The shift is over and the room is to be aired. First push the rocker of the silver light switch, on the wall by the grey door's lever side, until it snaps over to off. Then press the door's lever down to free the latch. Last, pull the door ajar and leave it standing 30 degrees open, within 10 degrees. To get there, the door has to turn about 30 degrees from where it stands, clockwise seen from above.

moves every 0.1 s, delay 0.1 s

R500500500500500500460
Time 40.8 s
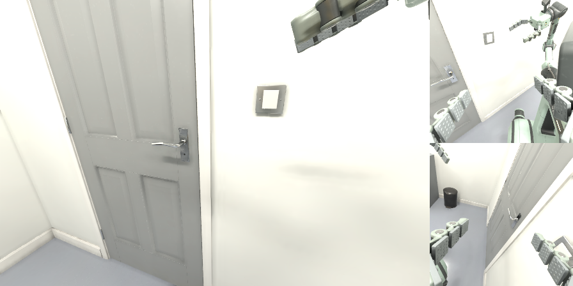C518 R526485310422538549547483587116e627528280 L449485276575539554564480426116e367537238

R500502504500502500460
R501504510499506500460
R503507516498509501500
R504509522497513501460
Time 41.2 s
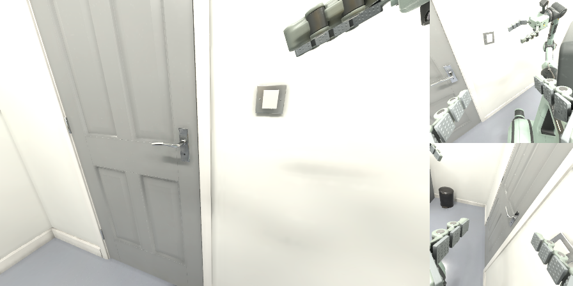C518 R526486313425538554552485584112e627527279 L449485276575539554564480426116e367537238

R504510526497516501460
R504511528496517501460
R504511528496518501460
R505511527497518501460
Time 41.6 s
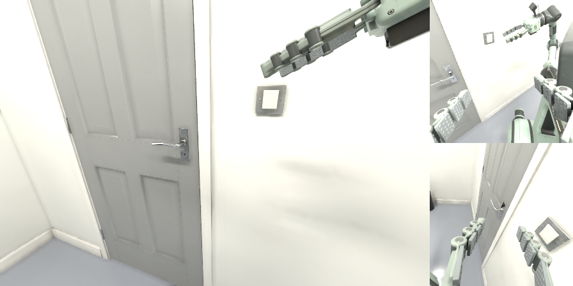C518 R528491325439541568571490570058e628523273 L449485276575539554564480426116e367537238

R505510526497518501460
R506509526496518501464
R505509525496518501500
R505508523497518501500
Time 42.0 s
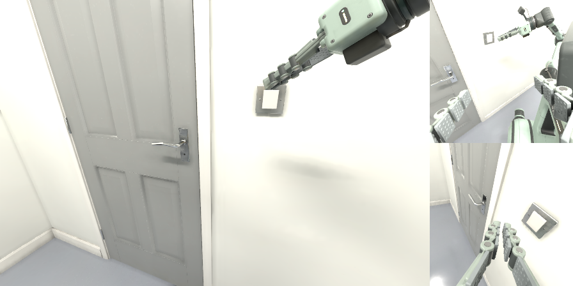C518 R530495337459544580587495548000e626510262 L449485276575539554564480426116e367537238

R506507522497518501500
R506507522496517501500
R506507522496517501500e478465499
R505506521497518501500e479471512
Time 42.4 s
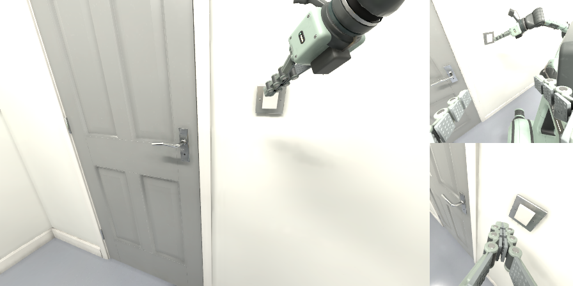C518 R533499347481549585597498523000e618493256 L449485276575539554564480426116e367537238

R505505518497517501500e482478520
R505504516497515501500e483482520
R505502513498513501500e486486518
R504502510498511501500e489491518
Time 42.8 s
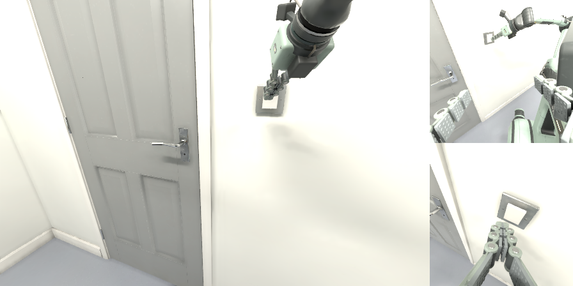C518 R535500355502553585600500498000e609482263 L449485276575539554564480426116e367537238

R503502509499507500500e494497517
R503502509500503500500e499502514
R503502506e501503509
R501501503500500500500e501502504
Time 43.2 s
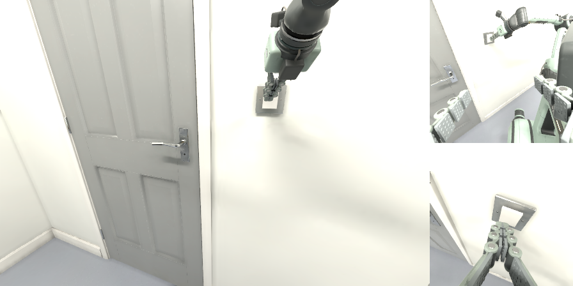C518 R537501359509554583599500489000e606480270 L449485276575539554564480426116e367537238

R500500500
hold
hold
R500500501
R501500504
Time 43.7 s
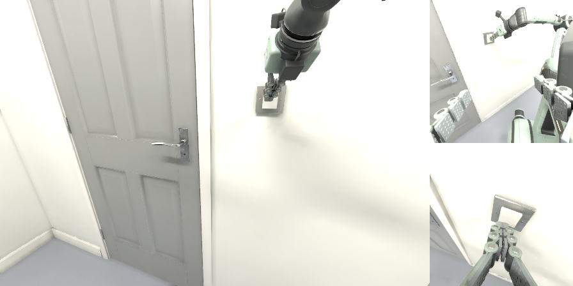C518 R537501359509554583599500489000e607481271 L449485276575539554564480426116e367537238

R502501506
R502501506
R501500505
R501500505
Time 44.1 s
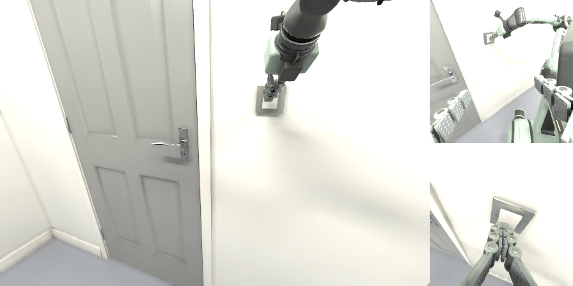C518 R538502361509554583599500489000e607481272 L449485276575539554564480426116e366537238

R502500505
R502500505
R502500505
R501500505
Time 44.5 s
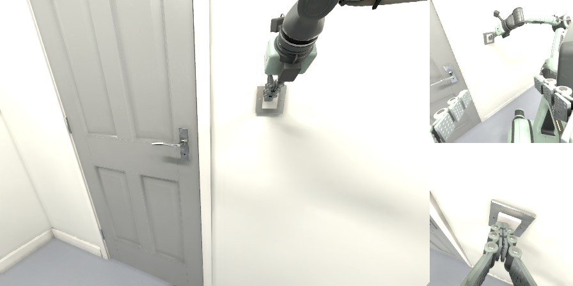C518 R538501363509554583599500489000e607481273 L449485276575539554564480426116e366537238

R502500506
R502500506
R500500500
hold
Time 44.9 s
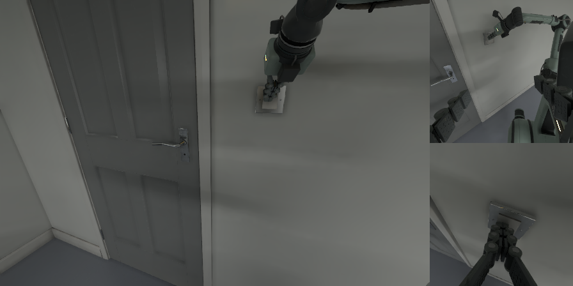C517 R539501365509555583599500489000e607481274 L449485276575539554564480426116e367537238

hold
hold
hold
hold
R498500494
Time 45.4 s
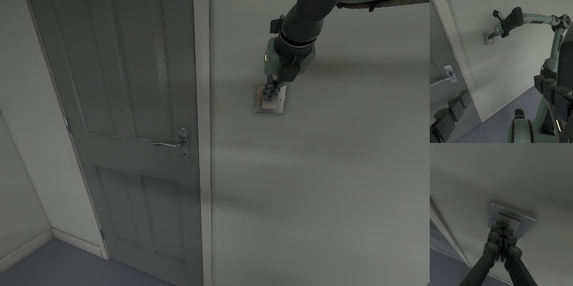C518 R539501365509554583599500489000e607481273 L449485276575539554564480426116e367537238

R497500486500500500540
R498497474500500500540
R502494464500500500540
R512490460499500500540
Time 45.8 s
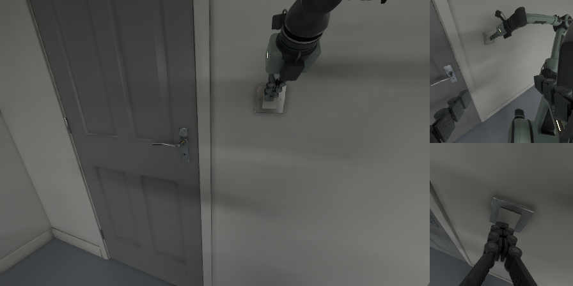C518 R538501358509554584599500489000e608481270 L449485276575539554564480426116e367537238

R521486462499500500540
R523486470499500500540
R519489480499501500540
R510495491499501500540
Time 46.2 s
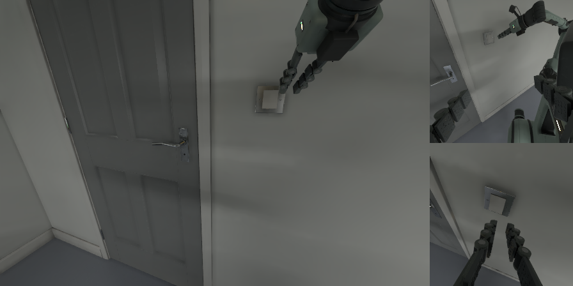C517 R546495341509554584599500489034e616490260 L449485276575539554564480426116e366537238

R503499497500500499540
R501500500500500499540
R500500500500501500540
R500500500500501500532
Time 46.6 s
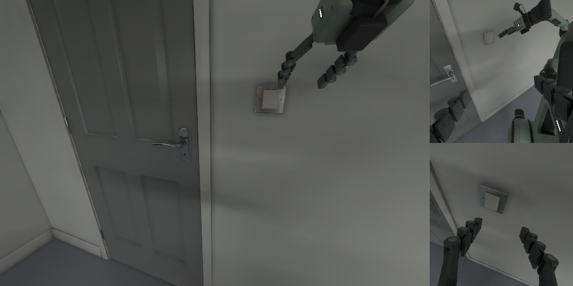C518 R548494339509554584599500489084e617491260 L449485276575539554564480426116e367537238

R500500500500500500500
hold
L500501502500500500460
L499505509501500503460
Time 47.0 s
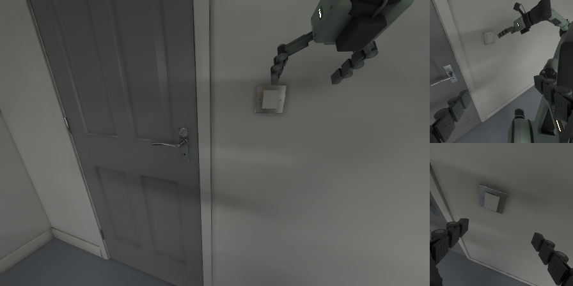C518 R548494339510554583599500489116e616491260 L449485276575539554564480426116e367537238

L498510519502501505460
L498515530504502508460
L496519538505502511460
L495522543505501513467
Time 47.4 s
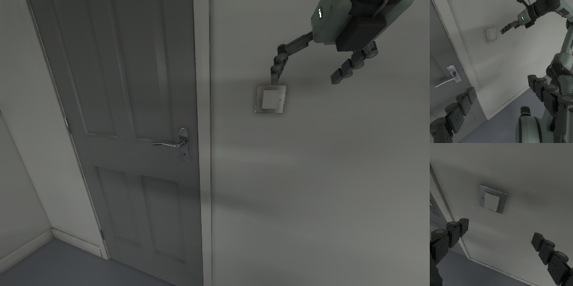C518 R548494339510554584599500489116e616491260 L448489284572543554564488424093e368539241

L496524546506501514500
L496525548507502514500
L495525548507502515500
L495525547507502516500
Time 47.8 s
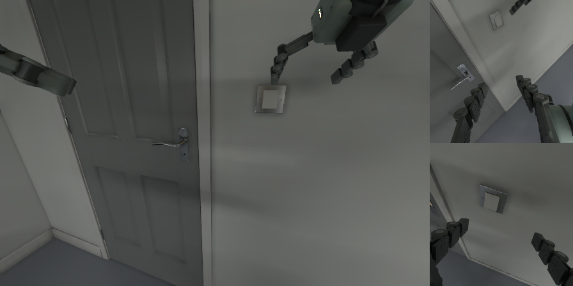C518 R548494339510554584599500489116e616491260 L446499305564552556562508422060e371542248

L496525547507502516500
L496525547508502516500
L496524546508502517500
L496523544508501517500
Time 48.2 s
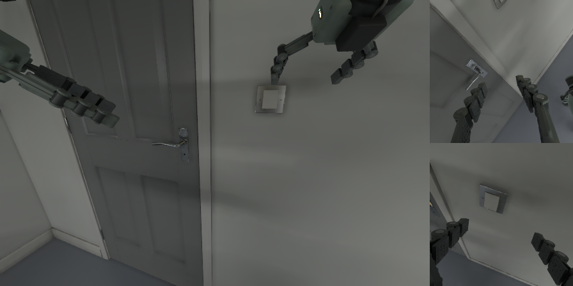C518 R548494339510554583599500489116e616491260 L445510326553560560554531421060e376543255

L496522542508501517500
L496522540508502517500
L497520538508502516500
L497519536508502516500e510503512
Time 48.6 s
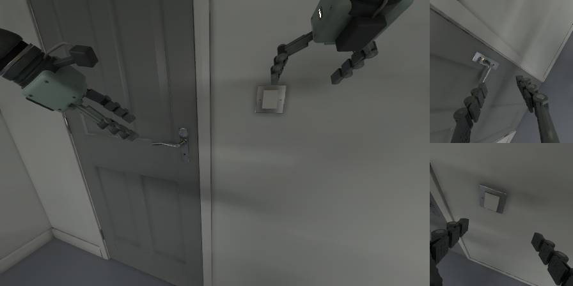C518 R548494339510554583599500489116e616491260 L443521345539565565540552424060e380542261

L497518535509502517500
L498519533508502517500
L499517531508503517500
L498515529508503517500
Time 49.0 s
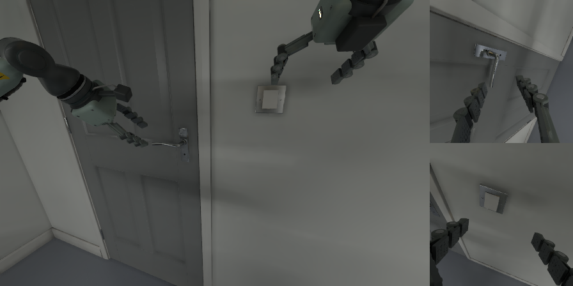C518 R548494339510554583599500489116e616491260 L442530360525565571522568430060e384543266

L499515526508502516500
L499513523508502515500
L500511519507502514500
L500508515506501511500
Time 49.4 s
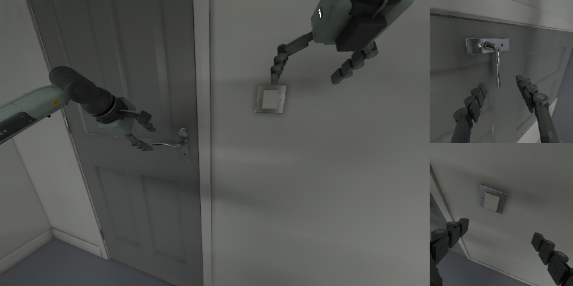C518 R548494339510554583599500489116e616491260 L442536372512561578500579438060e387543269

L500507512504501508500
L500507510502501504500
L500506509
L500504505
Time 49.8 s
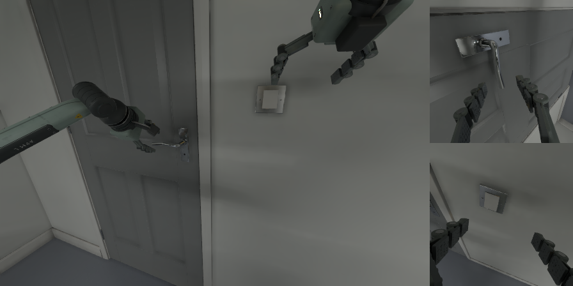C518 R548494339510554583599500489116e616491260 L442540378506558581489582443060e389544271

hold
hold
L501506511
L501513523
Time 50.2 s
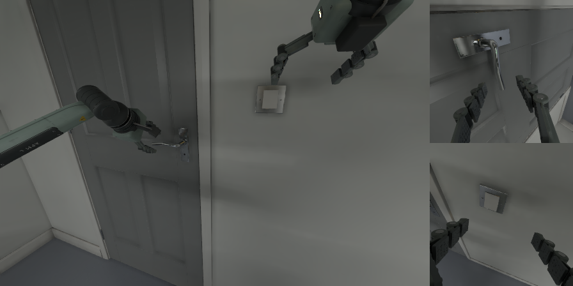C518 R548494339510554583599500489116e616491260 L442541379506557582489582443060e389544271

L501516526
L501514523500500500460
L501510516501500500460
L501506510501500501460
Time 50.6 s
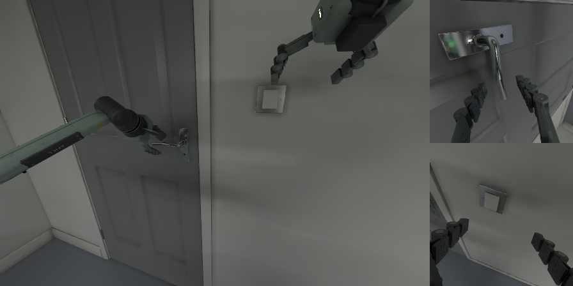C518 R548494339510554583599500489116e616491260 L443547389506558581489581443060e395546276

L500502505
hold
L500499500500500499460
L500500500500500499460
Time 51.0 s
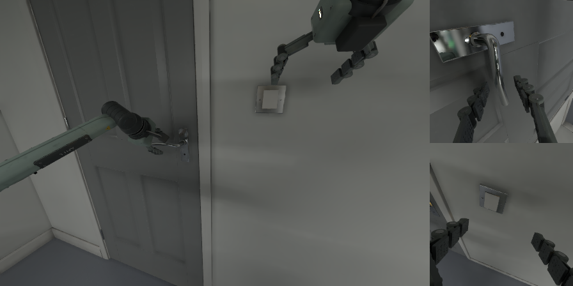C518 R548494340510554583599500489116e616491260 L443549392506557582488582443046e396546277

L500500500500500500467
L500500500
hold
hold
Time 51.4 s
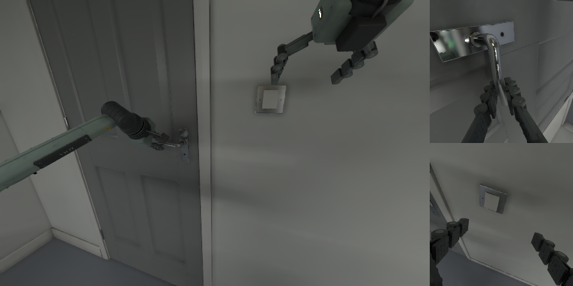C518 R548494339510554583599500489116e616491260 L443549392506557582489582443015e396546277

hold
hold
L500498500
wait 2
L501502500498499495500
L501507500496499489500
L503511500495499484500
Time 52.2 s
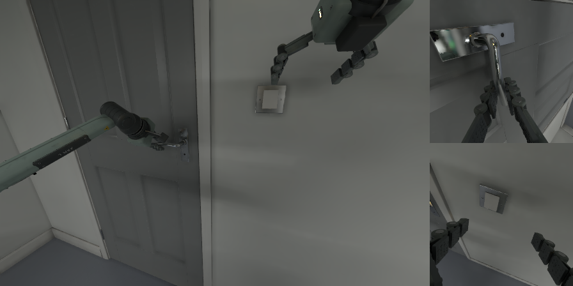C518 R548494340510554583599500489116e616491260 L443550392509558581492581442015e396547276

L504513499494499482500
R500500500 L505513499494499481500
L506513499494499481500
L507512498493500482500
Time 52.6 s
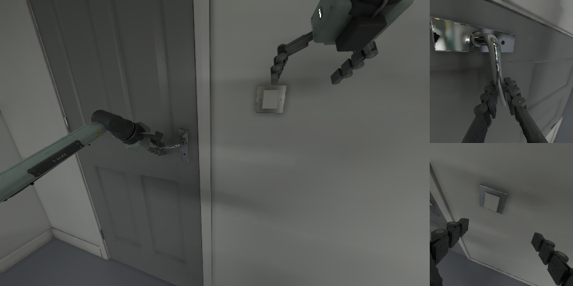C518 R548494340509554583599500489116e616491260 L444555392525560576514576436015e396553275

L508512498493500482500
L509511498494499483500
L508508497495500486500
L504505492496501492500
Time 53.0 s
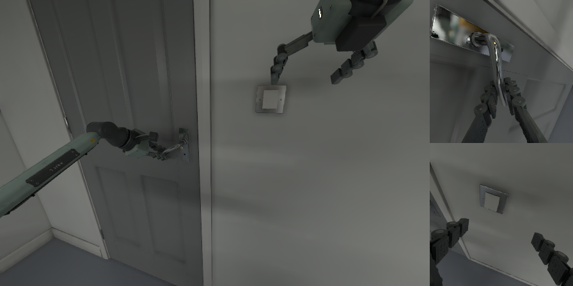C518 R548494340509554583599500489116e616491260 L447560391540558571532564430015e396559274

L498501486498502498500e494508492
L492499476499504501500
L488498470500506502500
L482495465502507507500
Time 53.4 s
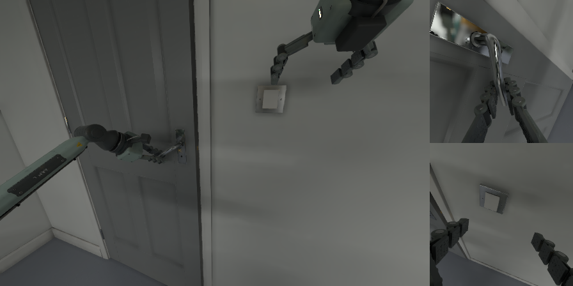C518 R548494340509554583599500489116e616491260 L443561382546557568529563428015e391564268

L478492464504507512500
L475491463505507513500
L474490464506507513500
L473489464506507514500
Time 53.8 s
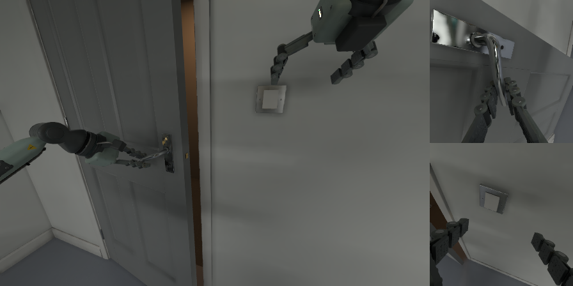C518 R548494340509554583599500489116e616491260 L434557368543559568510572431015e382563259

L473489465506507514500
L472489466507507513500
L472489466507507512500
L470491466506506510500
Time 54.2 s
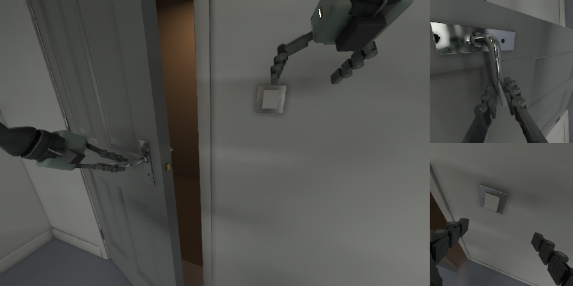C518 R548494340509554583599500489116e616491260 L421552353539559571486579441015e373561245

L470493467504506507500
L469495467503506505500
L468497469502506503500
L469498471501506502500
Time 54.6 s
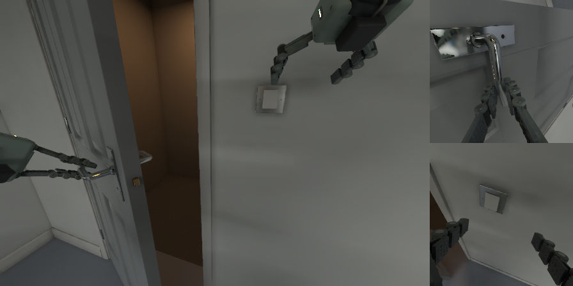C518 R548494340509554583599500489116e616491260 L408550339541558570470581450015e366561228

L472498475501505502500
L477498481501503502500
L482499486500502501500
L487499491500501500500
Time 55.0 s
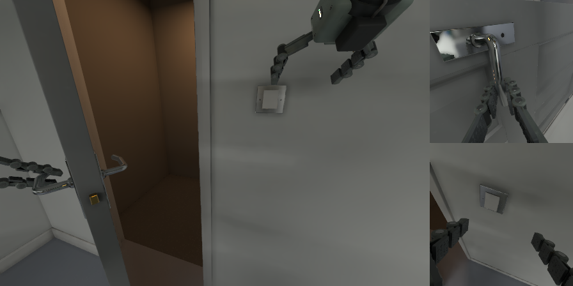C518 R548494340509554583599500489116e616491260 L396549328546558567463582456015e364560215

L491499494500500501500
hold
L498498500500499500500
hold
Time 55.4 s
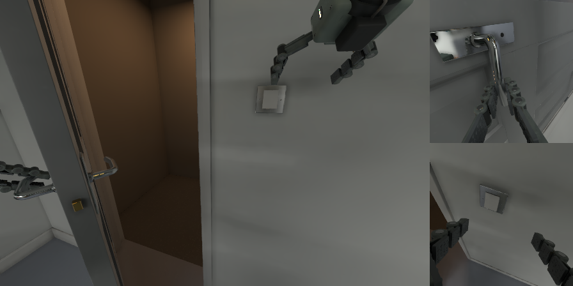C518 R548494340510554583599500489116e616490260 L393549326547558567462581456015e363560214

hold
L500498501500499500525
hold
hold
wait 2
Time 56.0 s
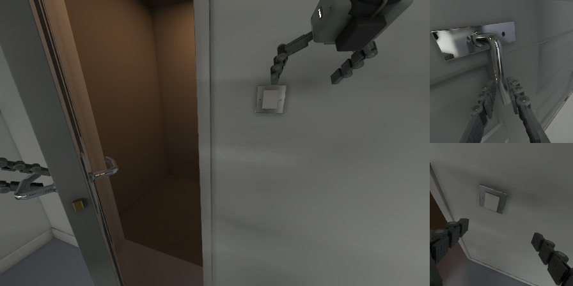C518 R548494340510554583599500489116e616490260 L393548326546558567462581456030e363560214

hold
L497498496500500500520
L492492489
L487484480500500500540
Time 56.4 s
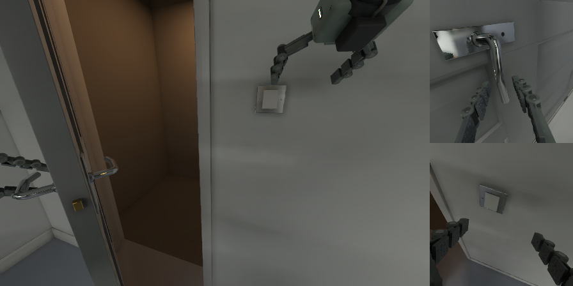C518 R548494340510554583599500489116e616490260 L392547325546558567462581456050e363559213

L482476472500500500540
L480474470500500500540
L482477473500500499533
L486483480
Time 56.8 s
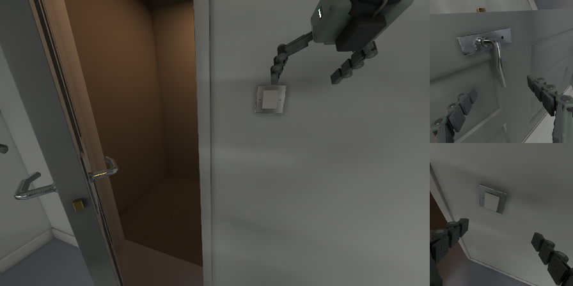C518 R548494340509554583599500489116e616491260 L384537313546558568462582456104e362555206

L490488486
L494493492
L497497497
hold
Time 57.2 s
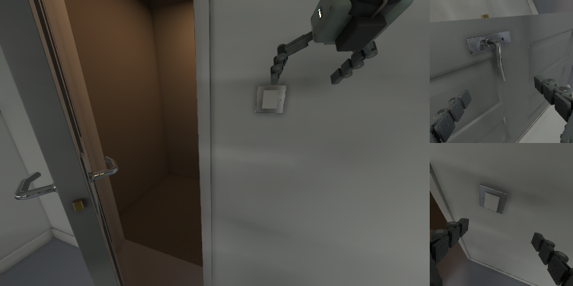C518 R548494340509554583599500489116e616491260 L381533308546557568463582456116e362552202

hold
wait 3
L500501500
hold
hold
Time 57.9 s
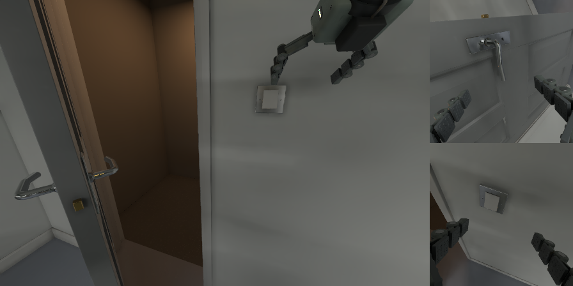C518 R548494340510554583599500489116e616490260 L380533308546557568463582456116e362552202

hold
hold
hold
hold
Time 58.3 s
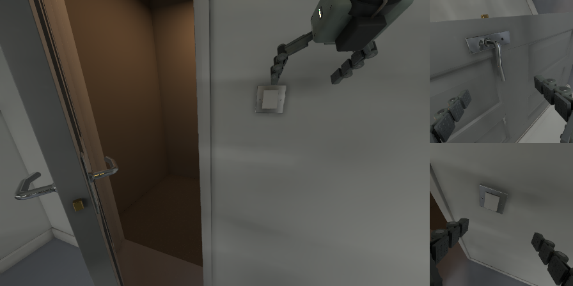C518 R548494340510554583599500489116e616490260 L380533308546557568463582456116e362552202

hold
hold
hold
hold
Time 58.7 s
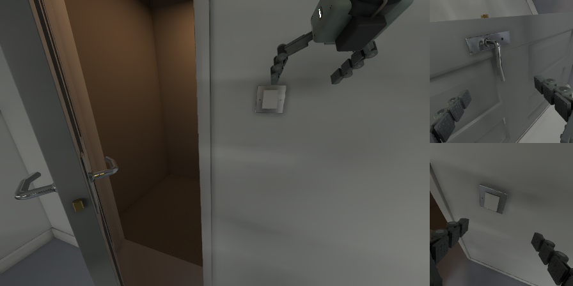C518 R548494340510554583599500489116e616490260 L380533308546557568463582456116e362552202

done
